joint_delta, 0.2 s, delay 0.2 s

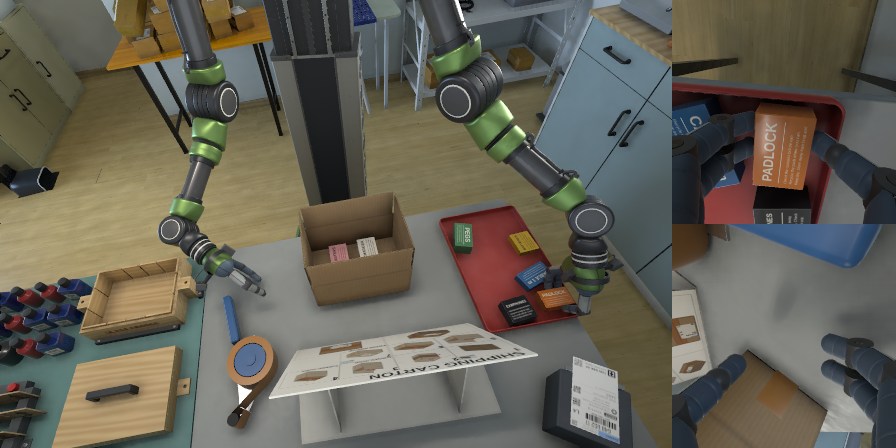R joints 13 2 63 85 -68 88, 488 -117 839, 12 63 -77, -63 -55 -55, 60, tips 0 -40 146, 12 38 147, -12 38 146. L joints 51 25 43 36 -40 122, 462 627 813, 0 0 -100, 97 26 0, 38, tips 0 27 144, 12 -28 146, -12 -28 146. Torso joints 782. Base. Camera 861 217 1611, -59 -15 -79, -11 99 -11

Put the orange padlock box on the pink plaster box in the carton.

R500500500500500500501t500500500i500501500 L501424755469292510485t500482495i500516496m500517496 B500500500
